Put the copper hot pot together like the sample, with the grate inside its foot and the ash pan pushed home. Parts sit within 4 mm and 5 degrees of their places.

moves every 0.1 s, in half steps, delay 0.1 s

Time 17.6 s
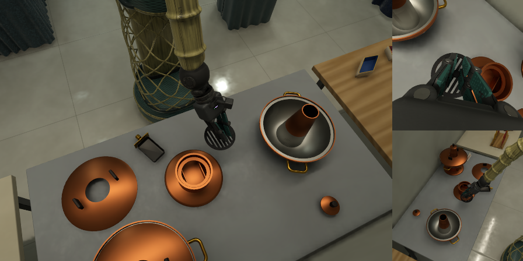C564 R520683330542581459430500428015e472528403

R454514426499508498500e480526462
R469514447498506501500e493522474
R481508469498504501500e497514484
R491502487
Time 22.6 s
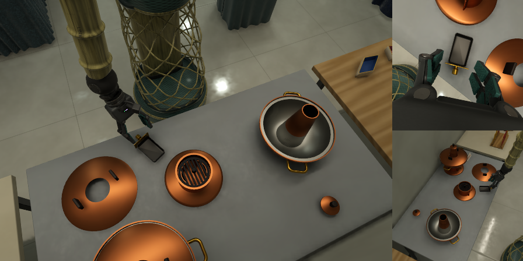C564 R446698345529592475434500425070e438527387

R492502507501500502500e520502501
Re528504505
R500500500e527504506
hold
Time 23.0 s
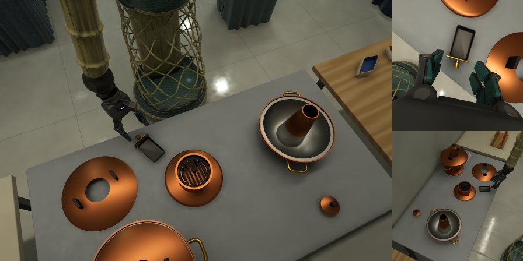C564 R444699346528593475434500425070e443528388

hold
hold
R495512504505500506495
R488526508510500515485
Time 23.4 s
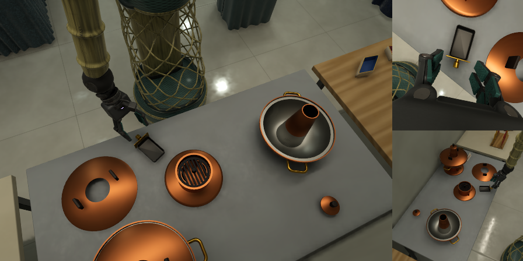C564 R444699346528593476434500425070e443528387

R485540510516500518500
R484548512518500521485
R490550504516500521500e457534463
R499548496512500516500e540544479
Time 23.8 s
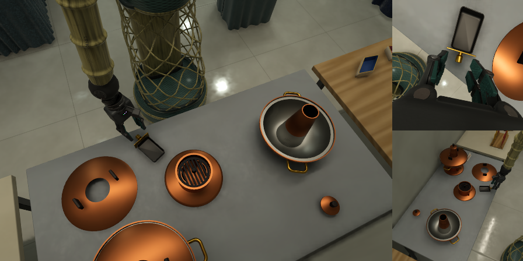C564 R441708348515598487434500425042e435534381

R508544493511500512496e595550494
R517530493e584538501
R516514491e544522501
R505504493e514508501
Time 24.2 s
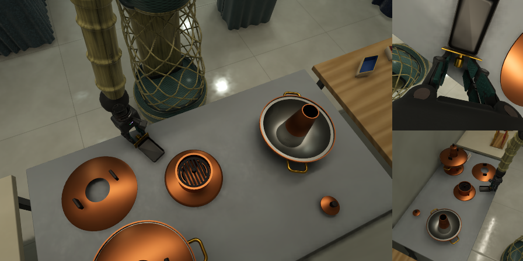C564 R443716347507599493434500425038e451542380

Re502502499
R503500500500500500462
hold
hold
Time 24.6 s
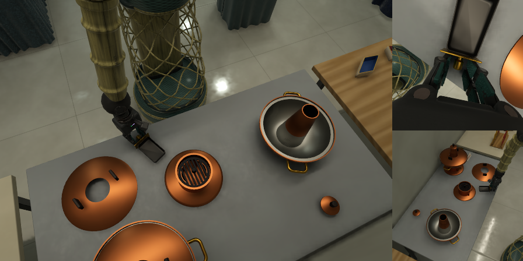C564 R443716346508599493434500425017e452542380

hold
hold
hold
Re486500496
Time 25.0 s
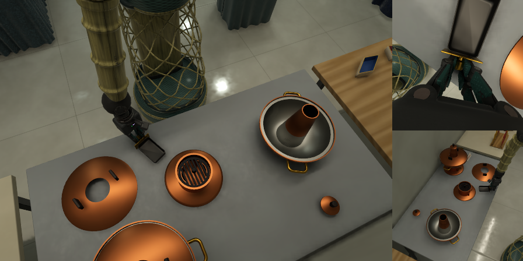C564 R443716346508599493434500425016e452542380

Re464496492
Re451494487
Re451496487
Re457496490
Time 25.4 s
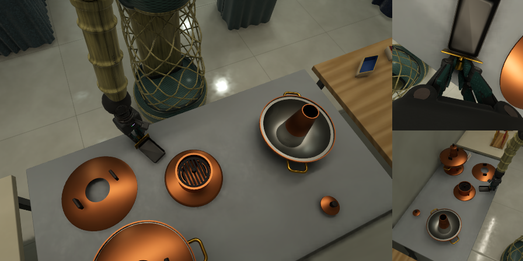C564 R443716346508599493434500425016e443541378

Re464498492
Re472498493
R500498500e471496494
R500484500496504498500e457484500
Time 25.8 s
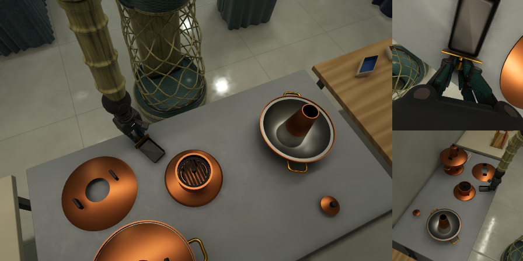C564 R443716346507599493434500425016e437541377

R502468499490510495500
R507462502488516492500
R513462502485520489500e360486498
R528472505481524487500e349508491
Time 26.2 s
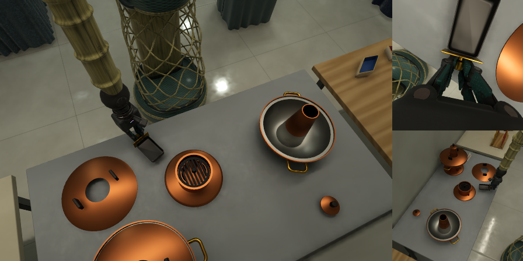C564 R444710346510598486427497431016e416536377

R545480506477528486500e352536483
R555482508477528486500e364558478
R553478509477528486500e374572478
R550480509477528486500e404576478
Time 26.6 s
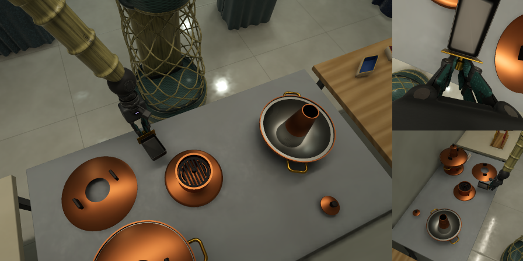C564 R455705348514593465413495451016e389546373

R548484509478528484500e441574478
R552492510478528484500e481568472
R557496514477526486500e515564468
R550500512482522489500e529554472
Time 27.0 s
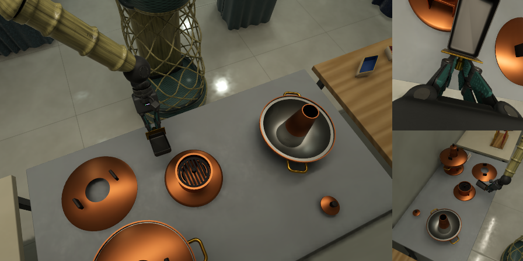C564 R464703349514585450405497469016e384560368

R535502509488514492500
R520502504492508494500
R508502503
R504500502
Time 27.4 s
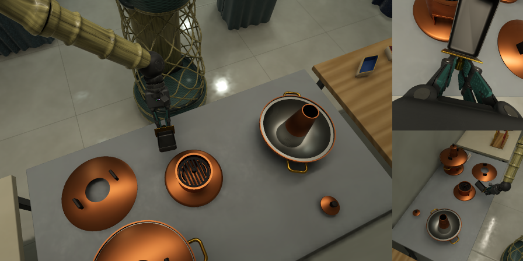C564 R471703351513580441402500479016e388565365

hold
R501498502498500501500
hold
hold
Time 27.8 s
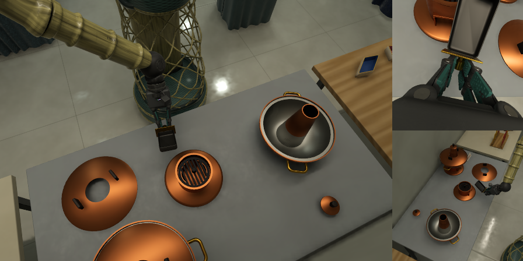C564 R471703351512580441402500479016e389565365

R501500502501500502500
R507504505508500501500
R515510508517500504500
R521516511525500507500
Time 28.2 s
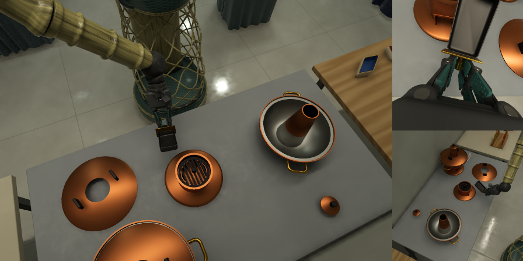C564 R472704351512582445402500479016e391564365

R526520512531500508500
R529520515535500507500e552474505
R529520517536500508500e556476504
R529520515535502507500e559482504
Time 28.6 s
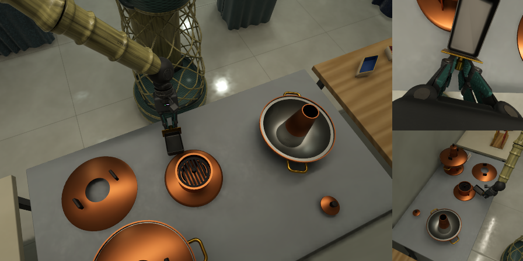C564 R478709354507594466402500479016e403558366

R529518509532502506500e552492502
R521512503522500504500
R514504498513500502500
R509500489506500500500
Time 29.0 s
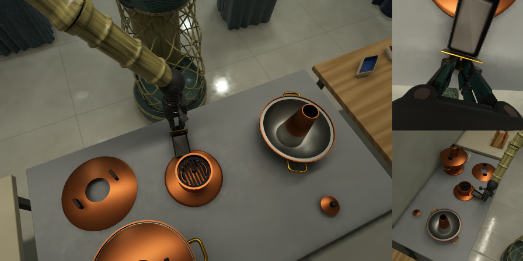C564 R483713355503599486402500480016e410558365

R510500484
R511500488
R512500495
R510498496
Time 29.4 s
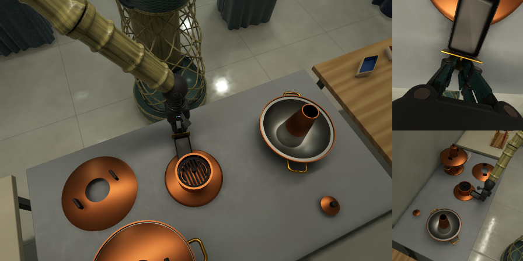C564 R485713353503599488402500480016e412559365

R507498496
R501498489500492500500
R494498478500484500500
R491498463499478498500
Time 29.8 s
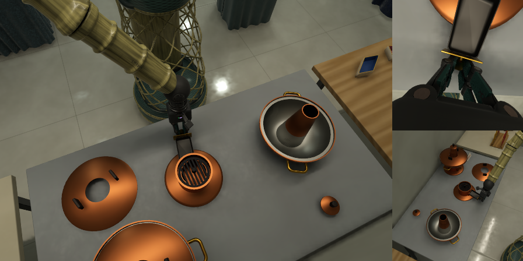C564 R486713351503599488403500477016e411559365

R492500448497474500500e471516494
R501500438498480501500
R511500434500486500500
R518500442
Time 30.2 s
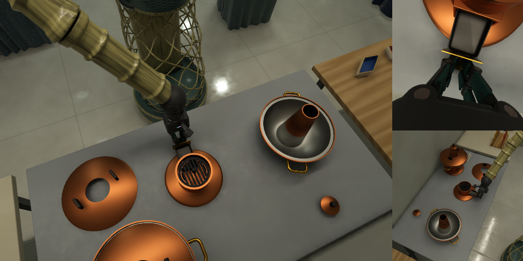C564 R485713339505599489408500461016e407564363

R519498452
R518498463e505518493
R513500473
R505502482
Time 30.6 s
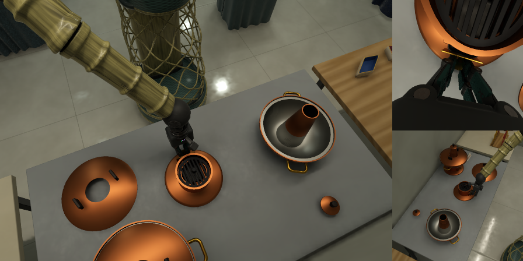C564 R489713330505599489408500460016e408568362

R503500492
hold
R503498495
hold
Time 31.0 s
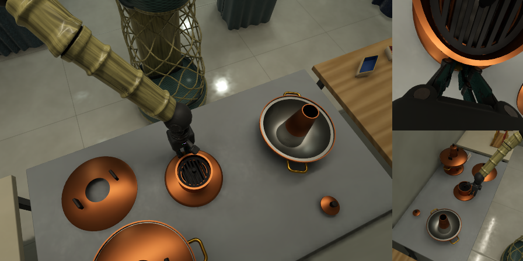C564 R489714328505599489408500460016e408569361

hold
R500500500500500500500
hold
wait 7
R500500500500500500518
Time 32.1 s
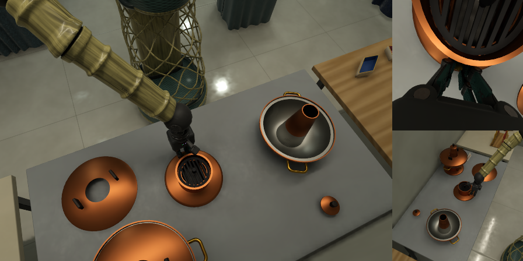C564 R489714328505599490408500460016e408569361

hold
hold
hold
R498494510497500500500
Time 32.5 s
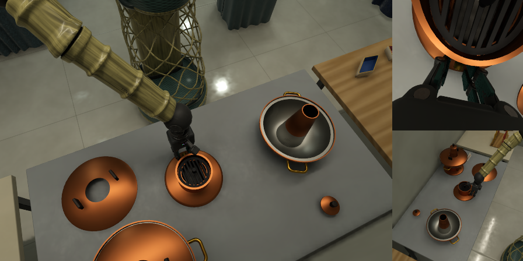C564 R489714328505599490408500460034e408569361

R490484525
R495472539496498498505
R506462546496496495500
R532458546495492494510e510462515
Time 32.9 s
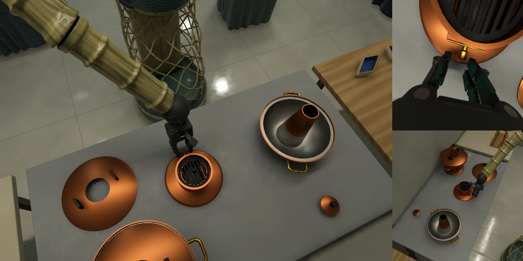C564 R489708336507599487409501458039e407561364

R564454540492488494500e530464513
R587452533489486494511e547466514
R596452525489484491500e552472513
R599452519488484489511e554474513
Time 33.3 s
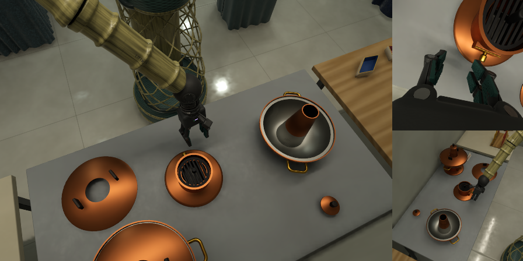C564 R506698343514597481414502449059e416554367

R598452518488484489500e553476515
R598456518488484489510e553482515
R598456515488484489500e550484515
R601452515488484489510e551484516
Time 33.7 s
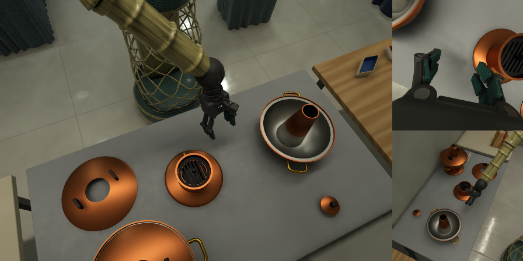C564 R527688346524594474421503439079e428549370

R598454515489486491500e551486516
R598454515489486491511e551488516
R600456514488484489500e551490516
R603458514488484489510e554494516
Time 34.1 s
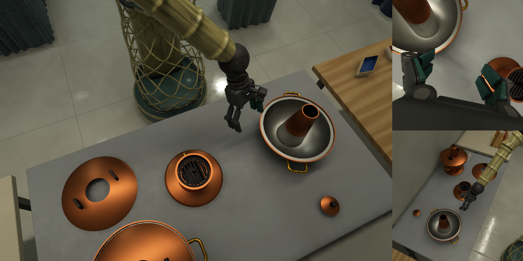C564 R549678349533589470428503430099e440547374

R603462514488484489500e553500515
R604464513488484489500e553504515
R604468513488484489500e556508515
R601472512488484489500e556510515
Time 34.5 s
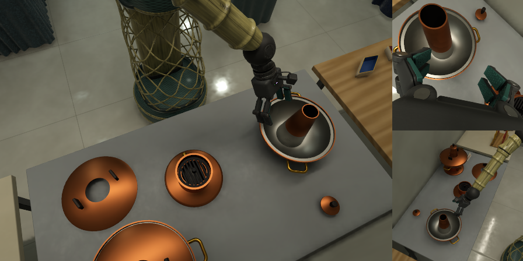C564 R571671351543584467437501422108e452547377

R598476512488486489500e556514515
R583482510491488489500e546514513
R555488505493492492500e529512506
R530492501496494495500
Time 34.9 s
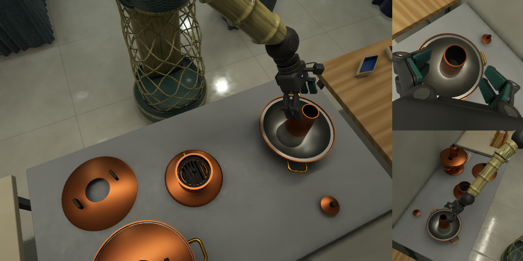C564 R589667353551579465444499417108e462550380

R513496499
R506500500
hold
hold
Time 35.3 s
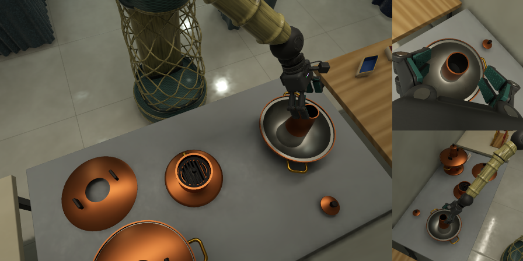C564 R591666353552578466446499416108e463550380

hold
R508524493500502500493
R516550488500504500489
R527572485500504500500e532560488
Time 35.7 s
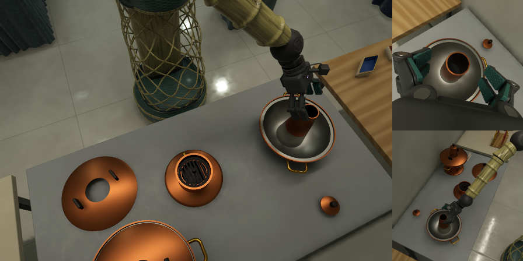C564 R593671352552578465445500417097e467554380

R528576481e532570485
R520564483
R514542488
R507520496
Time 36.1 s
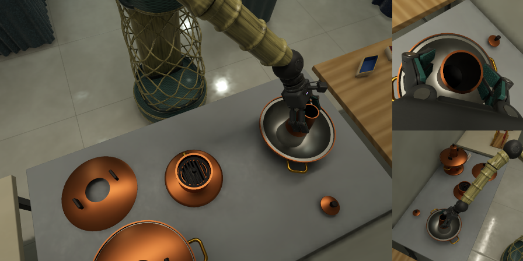C564 R598686348551578464444500417097e473566378

R503506500500502500497
hold
R498498501500500500460
R498500501500500500460
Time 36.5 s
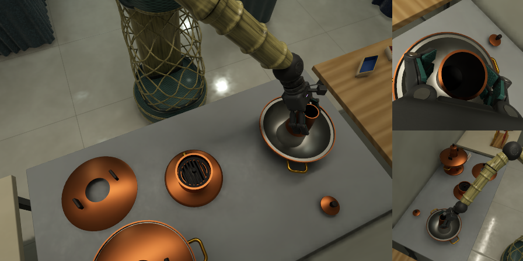C564 R597686349551578464443500418076e473567378

R500500500500500500460
R501500502502500499490
R501500502502500499490
R501496502500500500490
R501492502
R501484502
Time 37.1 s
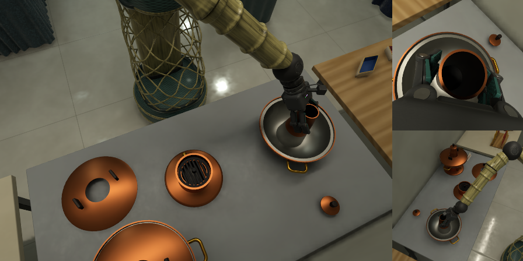C564 R597686349551578464443500418076e473566378

R500478500
R498472501
R497472503e489488499
R497470503e490490498
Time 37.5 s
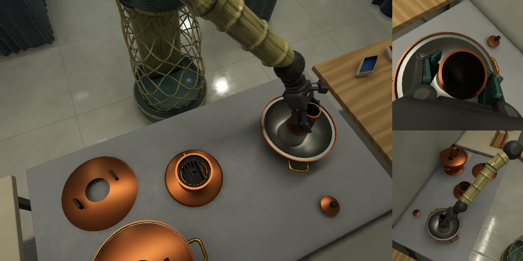C564 R598683349551578464443499418076e472564379

Re494490500
R497484500
hold
hold
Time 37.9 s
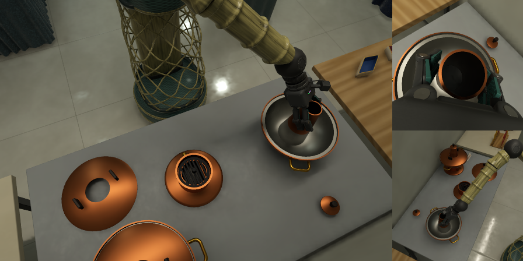C564 R598681348551578464443500418076e472563379

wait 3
R498490504
R497490505
hold
R497492503
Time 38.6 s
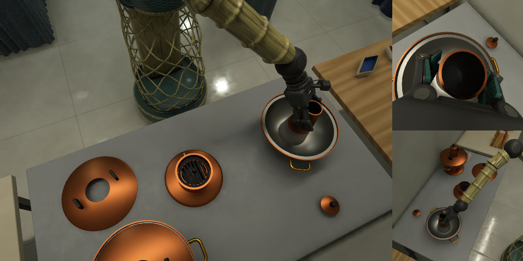C564 R598680349551578464443500418076e471563379

hold
hold
R497488503
R494482502500504500500
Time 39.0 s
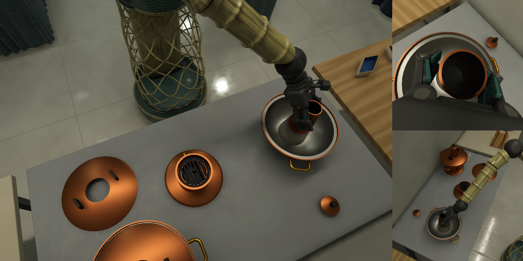C564 R598680349551578464443500418076e471563379

R485474498500508500500
R473470494500512500500
R458466489500518500500
R446464484500522500500e465470496
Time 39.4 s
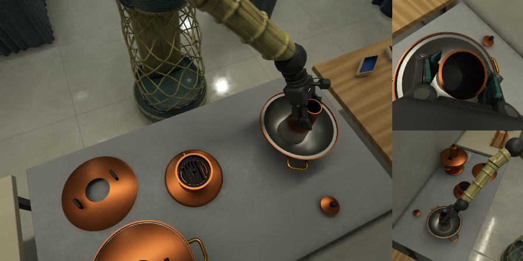C564 R594676347548578460437500422076e469558379

R429462477500524500500
R415464470502524499500
R406464465500526500500e440462492
R403464465500528500500e438468490
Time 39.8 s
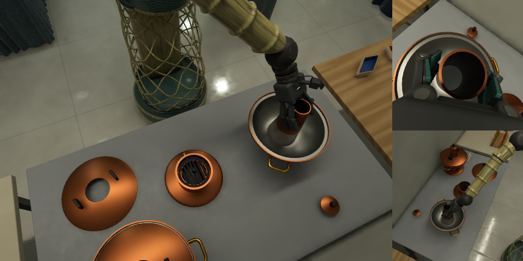C564 R578670341541578452423500436076e457550378

R406466463500528500500e442468495
R406466460500528500500e442468498
R406466457501528502500e443470499
R408464456500528500500e443472499
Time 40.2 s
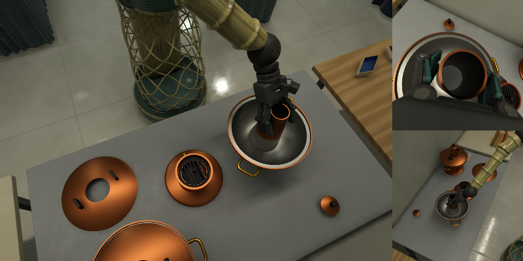C564 R558664333529578444411500454076e445544377

R408466456500526500500
R407468454500526500500
R404470454500526500500e441482499
R406474457500526500500e444488496
